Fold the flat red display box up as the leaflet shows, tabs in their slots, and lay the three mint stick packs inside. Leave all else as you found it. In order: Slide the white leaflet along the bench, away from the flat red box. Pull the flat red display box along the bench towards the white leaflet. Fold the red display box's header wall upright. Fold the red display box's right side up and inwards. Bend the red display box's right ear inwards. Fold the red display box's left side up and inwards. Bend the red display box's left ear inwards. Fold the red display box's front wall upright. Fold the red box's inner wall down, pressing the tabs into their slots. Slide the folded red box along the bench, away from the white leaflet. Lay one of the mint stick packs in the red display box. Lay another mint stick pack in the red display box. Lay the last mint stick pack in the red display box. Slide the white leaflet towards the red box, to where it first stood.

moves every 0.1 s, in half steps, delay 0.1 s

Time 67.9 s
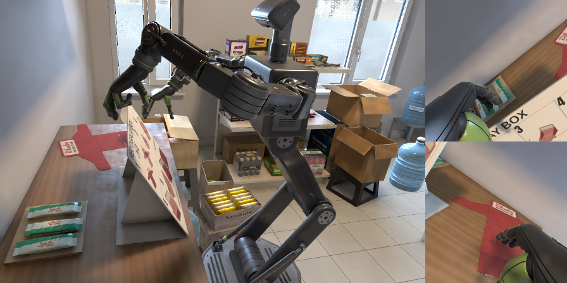C525 R449621564495599484406490467096t515488623i521606624m504606625r487607622l472604602e506572650 L447579456514599503596486523068t515495624i523413625m506411625r490460566l478461560e522550414

L498518502502500492500t500495500i500505500m500505500
L498518502502500492500t500495500i500505500m500505500
L500518502504498493500t500495500i500505500m500505500
L502516502503500495500t500496500i500505500m500505500
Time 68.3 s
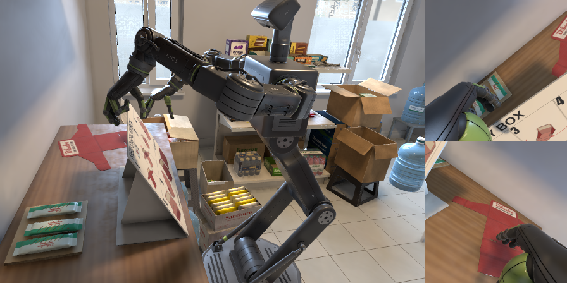C525 R449621564495599484406490467096t515488623i521606624m504606625r487607622l472604602e506572650 L446584456520598505595480523056t515489624i523419625m506418625r490460566l478461560e520551415

L502512500t500496500i500505500m500505500
L504510501500500500500t500496500i500505500m500505500
L506510499t500496500i500505500m500505500
L506510499t500496500m500505500
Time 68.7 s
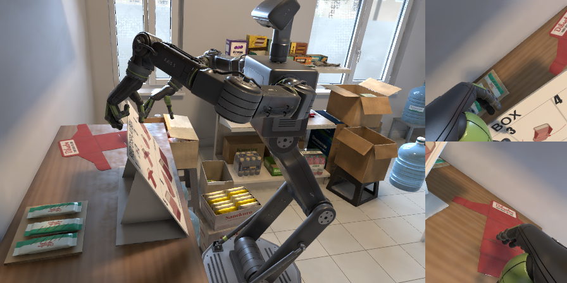C525 R449621564495599484406490467096t515488623i521606624m504606625r487607622l472604602e506572650 L446587457522597506595478523045t515484624i523425625m506424625r490460566l478461560e519553415

L504506501t500496500
Lt500499500m501500500
Lt500495499i500503499m500502499r500500499l501500499
L502498498t500497500i500504500m500504500r500500501l501500500
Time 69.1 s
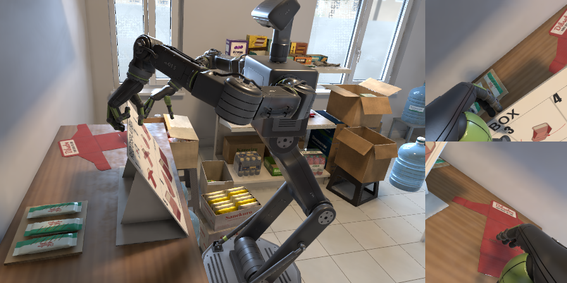C525 R449621564495599484406490467096t515488623i521606624m504606625r487607622l472604602e506572650 L446588457522597506595478523038t515481624i523428625m506427625r490460566l478461560e519554415

Lt500496500i500504500r500500501
Lt499497500i500503500m500504500
Lt499496500i500504500m500505500
Li500504500m500505500
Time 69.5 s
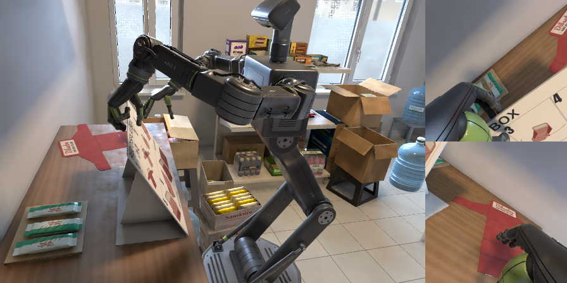C525 R449621564495599484406490467096t515488623i521606624m504606625r487607622l472604602e506572650 L446588457522597506595478523028t515476624i523433625m506432625r490460567l479461560e519554415

Lt500497500i500504500m500504500
Lt500496500i500504500m500505500
Li500504500m500505500
Lt500496500i500504500m500505500
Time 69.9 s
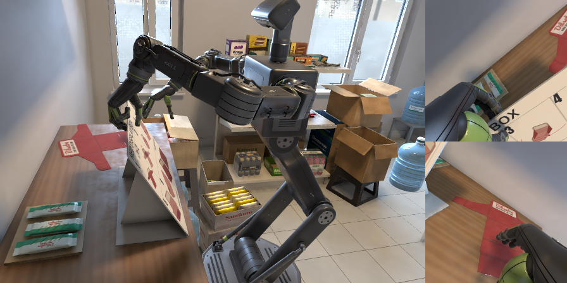C525 R449621564495599484406490467096t515488623i521606624m504606625r487607622l472604602e506572650 L446588457522597506595478523019t515472624i523438625m506439625r490460567l479461560e519554415

Lt500496500i500504500m500505500
Lt500496500i500504500m500505500
Lt500496500i500505500m500505500
Lt500496500i500505500m500503500
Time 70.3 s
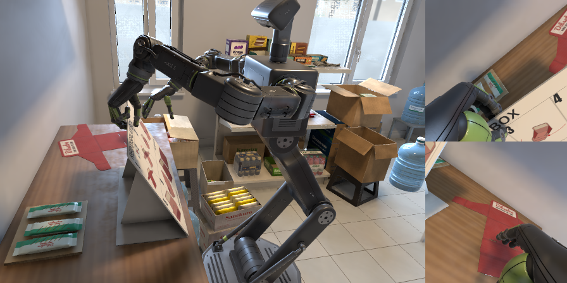C525 R449621564495599484406490467096t515488623i521606624m504606625r487607622l472604602e506572650 L446588457522597506595478523009t515467624i523443625m506444626r490460567l479461560e519554415

Lt500496500i500505500m500500499
Lt500496500i500505500
Lt500496500i500501500
L504498499t500496500
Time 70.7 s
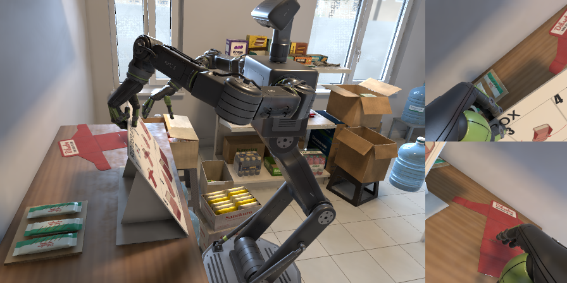C525 R449621564495599484406490467096t515488623i521606624m504606625r487607622l472604602e506572650 L446588457522597506595478523002t515463624i524447626m506445625r490460567l479461560e519554415

Lt500495498i499505498m500502499r500500499
Lt501490496i498510497m500505498r500500497l500500498
Lt501485493i497513495m499508496
Lt501485494m499507497r500500497l501500497
Lr500500497
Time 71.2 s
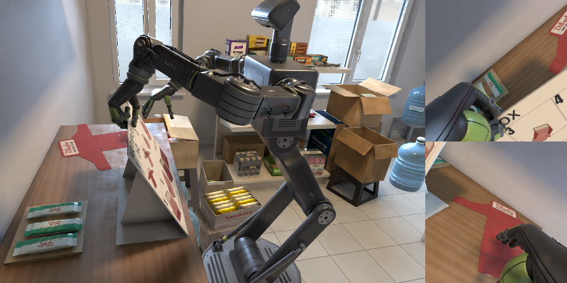C525 R449621564495599484406490467096t515488623i521606624m504606625r487607622l472604602e506572650 L446588457522597506595478523000t515461624i524448626m506447624r490460564l479461558e520554415

Lt502484494i497510496m500505498r500500497l501500497
Lr500500497
hold
Lr500500497l500500498
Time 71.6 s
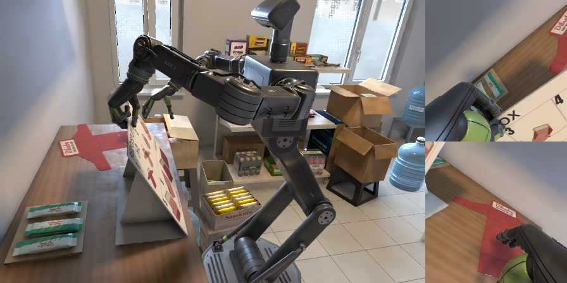C525 R449621564495599484406490467096t515488623i521606624m504606625r487607622l472604602e506572650 L446588457522597506595478524000t515461624i524448626m506447624r490460561l479461555e520554415

hold
hold
Lr499499498l500499499
hold
L506496499
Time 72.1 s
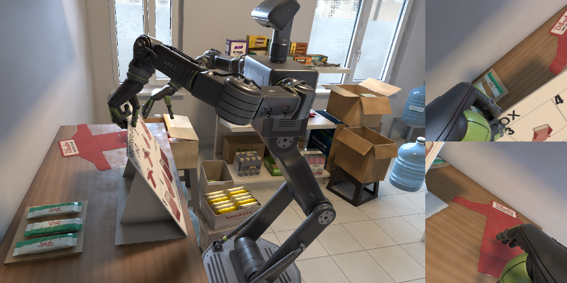C525 R449621564495599484406490467096t515488623i521606624m504606625r487607622l472604602e506572650 L446588457522597506595478523000t515461624i524448626m506447624r490460557l479460552e520554415

Lr500498499l500499499
L505496497500500500500
hold
L502498498
L502498498
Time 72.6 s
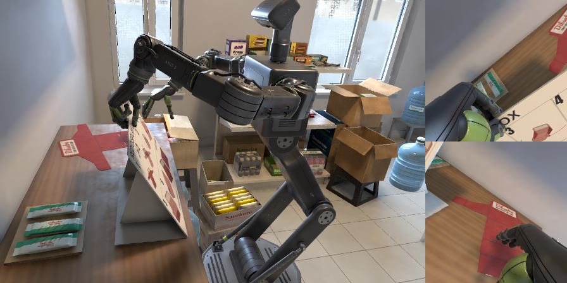C525 R449621564495599484406490467096t515488623i521606624m504606625r487607622l472604602e506572650 L447588456522597505595477523000t515461624i524448626m506447624r490458556l478459551e520554415

L503498495
L507498489
L509498477
L511498468
L514498456
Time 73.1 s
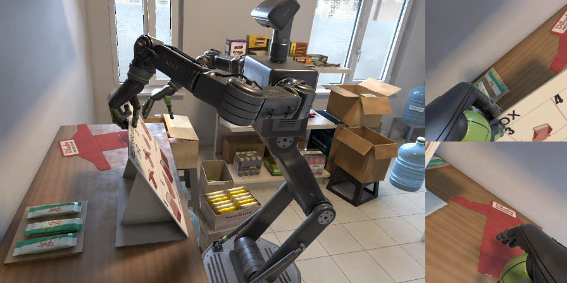C525 R449621564495599484406490467096t515488623i521606624m504606625r487607622l472604602e506572650 L447588454522597505595477524000t515461624i524448626m506447624r490458556l478459551e521554413

L516496448e529498480
L517496440
L517496432
L521498425500498500500
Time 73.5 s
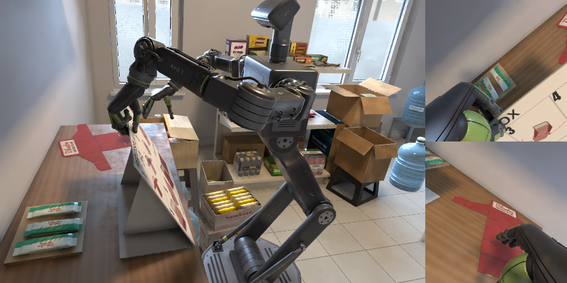C525 R449622564495599484406490467096t515488623i521606624m504606625r487607622l472604602e506572650 L450588444522597505595477524000t515461624i524448626m506447624r490458556l478459551e527555409

L522498421
L523498417t500485495i497512496r500499499l500499500
L523496415
L524496411
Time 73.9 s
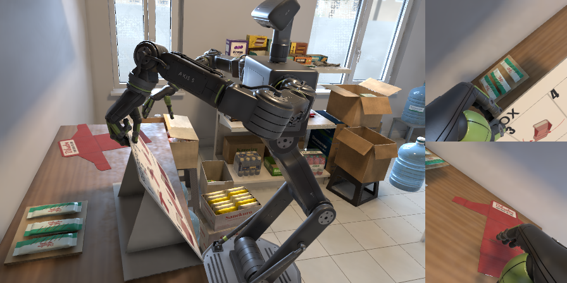C525 R449621564495599484406490467096t515488623i521606624m504606625r487607622l472604602e506572650 L454588427522597506594477525000t516461624i524447626m506448624r490458556l478459551e536557404

L524498409e534502485
L525498407t500483494m500502499e534500487
L524496409
L524496411500500502500
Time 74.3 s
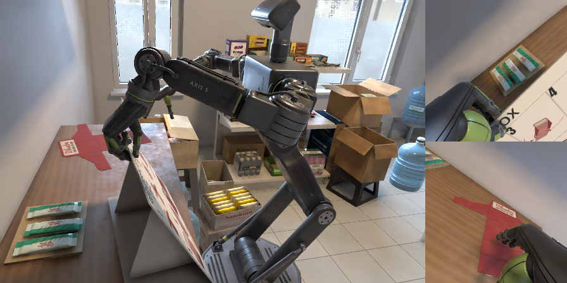C525 R449621564495599484406490467096t515488623i521606624m504606625r487607622l472604602e506572650 L459588407522597506594477525000t516462624i524448626m506449624r490457556l478458551e543558400

L523496413
L523498415
L522498419498500502500
L519496424
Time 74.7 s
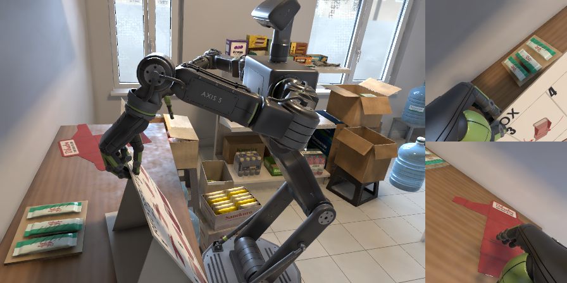C525 R449621564495599484406490467096t515488623i521606624m504606625r487607622l472604602e506572650 L464588388522597507594477525000t516462624i524448626m506449624r490457556l478458551e547559399

L518496430
L518496438500500502500
L516496446
L512496456i497512495m500501500
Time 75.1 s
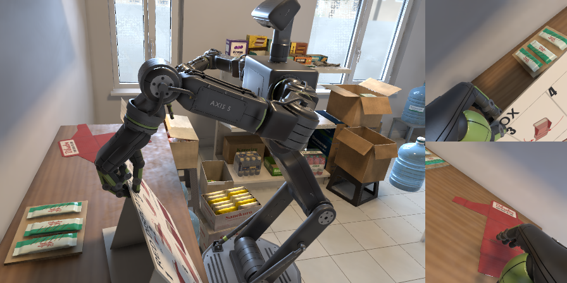C525 R449621564495599484406490467096t515488623i521606624m504606625r487607622l472604602e506572650 L468588372522597507594477526000t516462624i524448626m506449624r490457556l478458551e546559399

L510496465498500502500e491492504
L510496475e496488501
L508496483e494492501
hold
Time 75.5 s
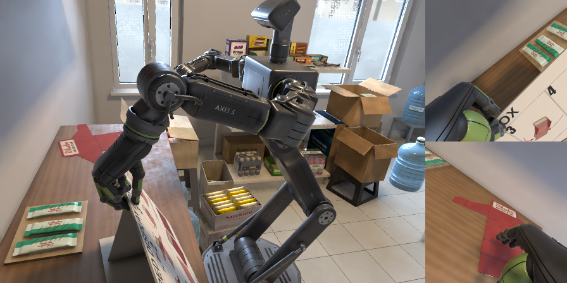C525 R449621564495599484406490467096t515488623i521606624m504606625r487607622l472604602e506572650 L470588364522597506594477526000t516461624i523447626m506448625r490457556l478458551e545558400

hold
hold
Lt499484494
hold
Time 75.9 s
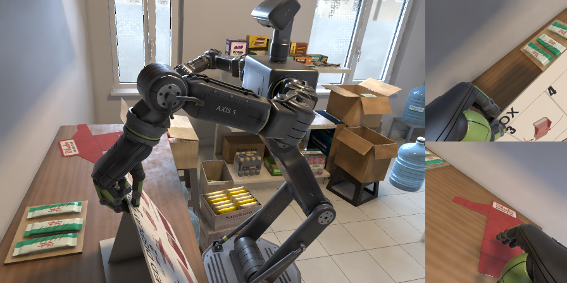C525 R449621564495599484406490467096t515488623i521606624m504606625r487607622l472604602e506572650 L470588363522597506594477526000t516461624i523447626m506448625r490457556l478458551e544557400

hold
L501496504
hold
hold
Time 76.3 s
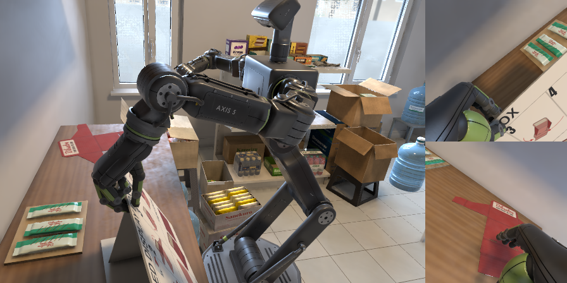C525 R449621564495599484406490467096t515488623i521606624m504606625r487607622l472604602e506572650 L470588363522597506594477526000t515461624i523447626m506448625r490457556l478458551e545557400

hold
Lt499491497i499507497
Lt500499500i500501500m500501500
Lt500502500i500498500m500498500
L503498503t500504500i500497500m500496500
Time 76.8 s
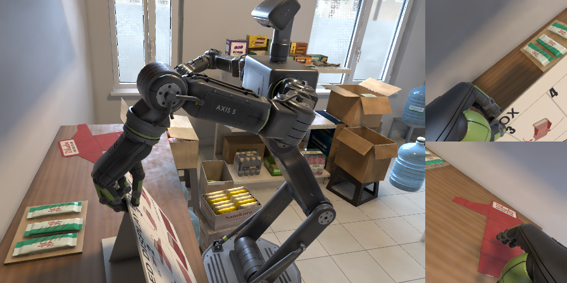C525 R449621564495599484406490467096t515488623i521606624m504606625r487607622l472604602e506572650 L470588363522597506594477526000t516462624i524446627m506448625r490457556l478458551e545557400

Lt500509500i499490499m500490500r500501502l500501501
Lt500522499i500473498m500479500r500502504l501502503
Lt500518500i499474495l501502506
Lt499509500i500485497r500501506l500501504
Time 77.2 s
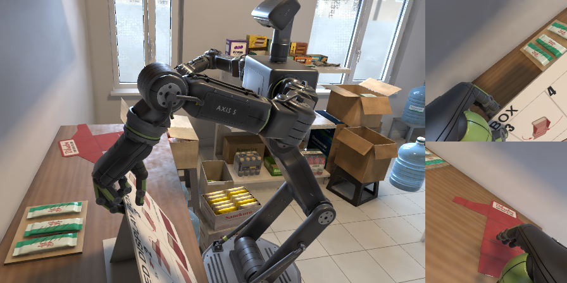C525 R449621564495599484406490467096t515488623i521606624m504606625r487607622l472604602e506572650 L470588363522597506594478526022t516473625i523435627m506436625r490458558l478459552e545558400

Li500499500l500500502
Li501505502r500500504l500500502
Lt500504500i500499502m500494501
Lt500505500r500500502
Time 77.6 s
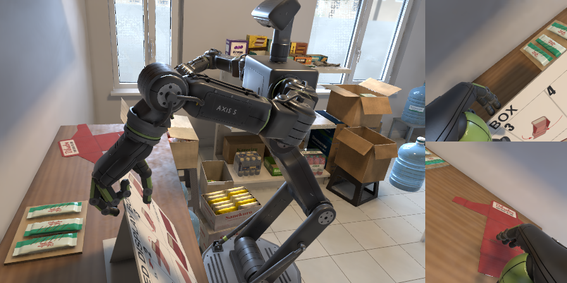C525 R449621564495599484406490467096t515488623i521606624m504606625r487607622l472604602e506572650 L470588363522597506594478526043t515482625i524422625m506425625r490459564l478460557e545558400

Li500497500m500496500l501500501
hold
L499492506t500502500i500498500m500498500r500500501l500500501
L492482510l500501501
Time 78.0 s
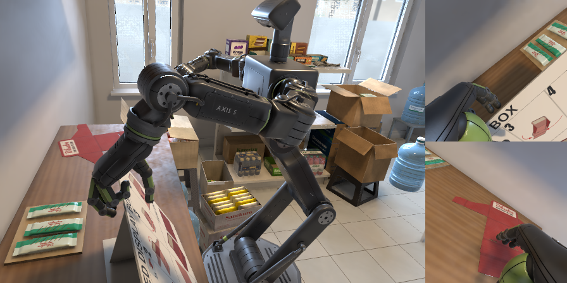C525 R449621564495599484406490467096t515488623i521606624m504606625r487607622l472604602e506572650 L470588363522597506594478526052t515486625i524420626m506420625r490459565l479460559e545558400

L486472515t500503500i500497500m500497500
L483466521
L480468536t500505500i500496500m500496500
L476474562500498500500
